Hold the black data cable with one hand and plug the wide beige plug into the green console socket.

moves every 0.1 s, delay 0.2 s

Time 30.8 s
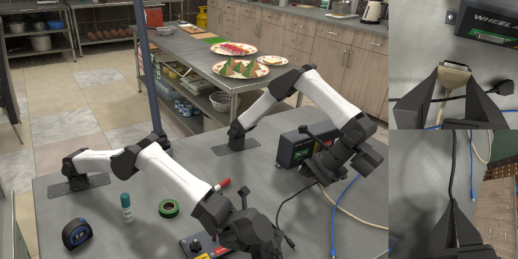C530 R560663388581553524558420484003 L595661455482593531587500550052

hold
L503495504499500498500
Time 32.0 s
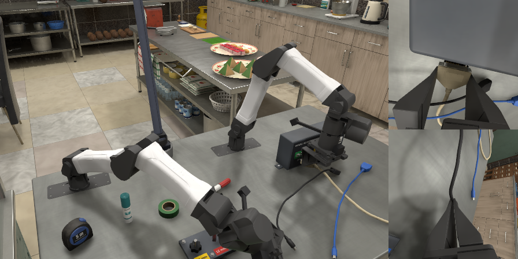C530 R560663388581553524558420484003 L600658463499600503585500552052

hold
hold
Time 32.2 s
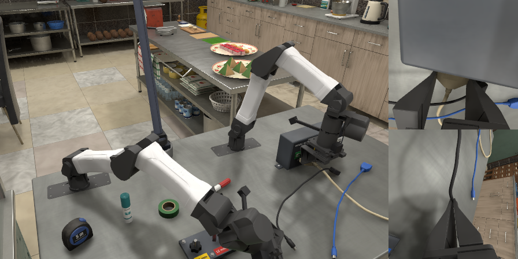C530 R560663388581553524558420484003 L600659465498600503585500552052

hold
L503497500
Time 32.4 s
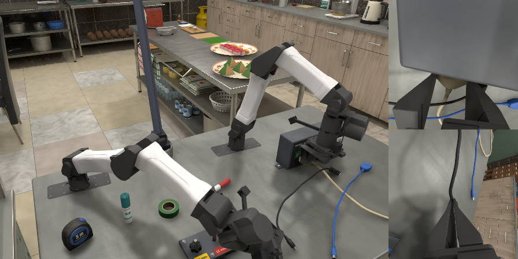C530 R560663388581553524558420484003 L600659466498600503585500552052

hold
L501495502
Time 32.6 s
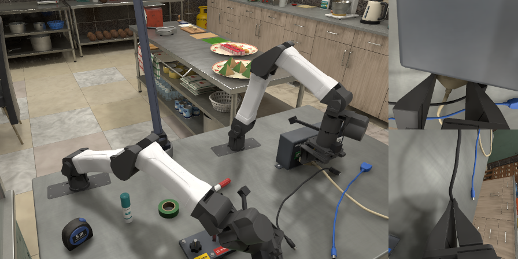C530 R560663388581553524558420484003 L600659466498600503585500552052

L499493507499500499500
L499493509500500500500
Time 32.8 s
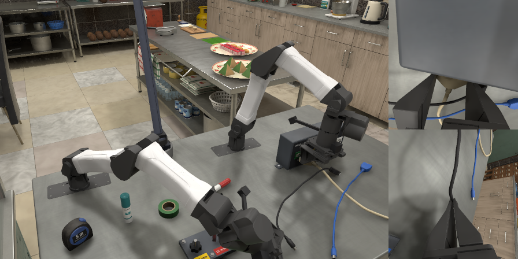C530 R560663388581553524558420484003 L600659466498600503585500552052

L500495508500499499500
L500496510500498499500
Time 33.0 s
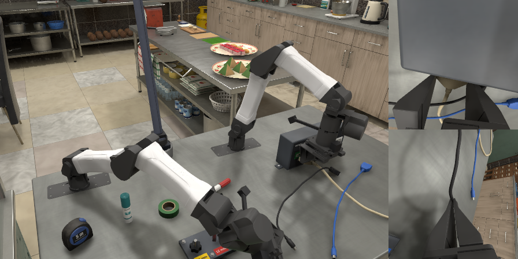C530 R560663388581553524558420484003 L599658467498600503585500552052

L500496514501497500500
L500497517502496501500
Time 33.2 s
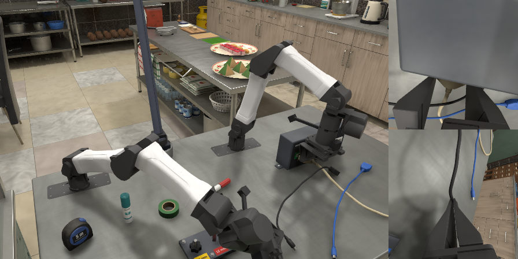C530 R560663388581553524558420484003 L599658468498600503585500552052

L499497518503496501500
L496498514504499501500
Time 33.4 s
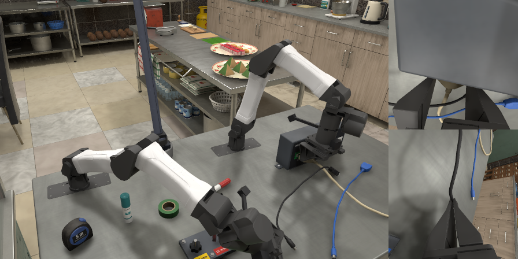C530 R560663388581553524558420484003 L600658468499600502585500553052

L490499506504504501500
L486498501505506501500
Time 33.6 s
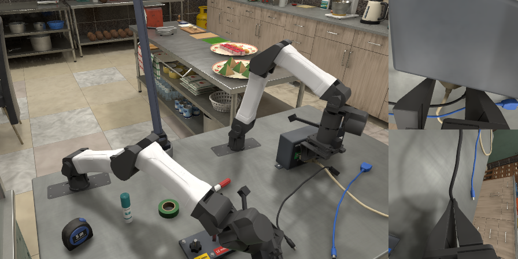C530 R560663388581553524558420484003 L601658469499600501583501555052

L488497501505505501500
L491497506503501502500
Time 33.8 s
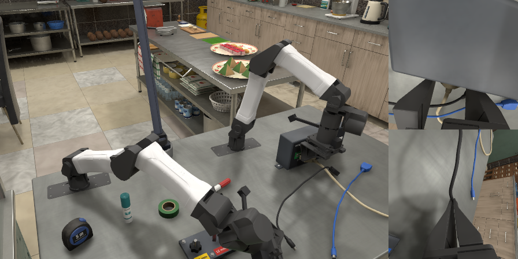C530 R560663388581553524558420484003 L600658468499600501584501554052

L496497514502496502500
L498498518502494503500
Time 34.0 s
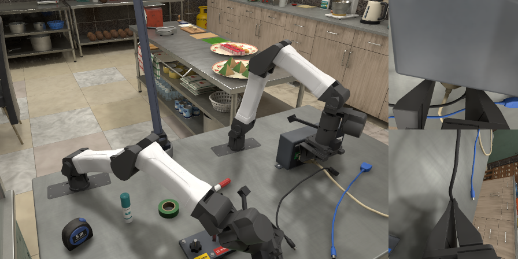C530 R560663388581553524558420484003 L599658468500600503586499551052

L498499519502494503500
L496499515504497502500
